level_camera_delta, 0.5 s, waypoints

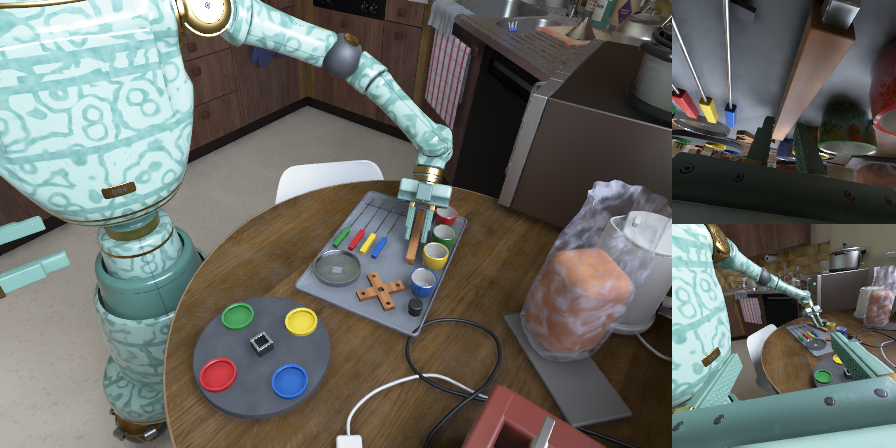R -391 386 420, 72 7 69, 69 -11 -71, 110. L 185 618 702, -19 75 -63, 96 0 -29, 25. Base. Camera 648, 1 64 77, 100 -1 0

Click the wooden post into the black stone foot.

R500500499500500500500 L499509499500500500500 B500500500
